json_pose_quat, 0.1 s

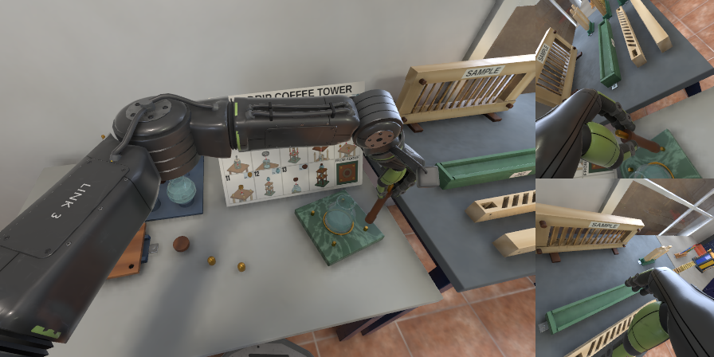R 522 -522 1091, -1 0 -100, 76 -64 0, 96, tips 15 -12 123, 21 106 124, 4 106 125, -13 107 122, -28 104 102. L 424 -246 904, 0 0 -100, -39 92 0, 12, tips 15 -32 124, 24 -58 125, 7 -61 125, -10 -43 56, -22 -42 51. Base. Camera 101 -2 1309, 66 2 -75, 2 -100 0
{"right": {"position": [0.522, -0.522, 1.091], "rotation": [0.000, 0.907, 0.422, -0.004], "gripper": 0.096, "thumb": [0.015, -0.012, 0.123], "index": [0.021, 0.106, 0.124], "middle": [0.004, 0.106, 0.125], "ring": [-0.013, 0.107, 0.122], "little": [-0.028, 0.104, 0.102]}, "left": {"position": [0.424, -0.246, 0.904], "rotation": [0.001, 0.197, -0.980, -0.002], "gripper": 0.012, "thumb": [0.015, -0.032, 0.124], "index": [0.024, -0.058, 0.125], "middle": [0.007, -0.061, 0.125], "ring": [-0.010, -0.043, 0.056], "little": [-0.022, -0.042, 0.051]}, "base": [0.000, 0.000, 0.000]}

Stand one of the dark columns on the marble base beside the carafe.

{"right": {"position": [0.521, -0.523, 1.091]}, "left": {"position": [0.424, -0.246, 0.901], "rotation": [-0.001, 0.197, -0.980, -0.001], "gripper": 0.000, "thumb": [0.017, -0.050, 0.118], "index": [0.022, -0.050, 0.122], "middle": [0.006, -0.051, 0.120], "little": [-0.021, -0.042, 0.051]}}
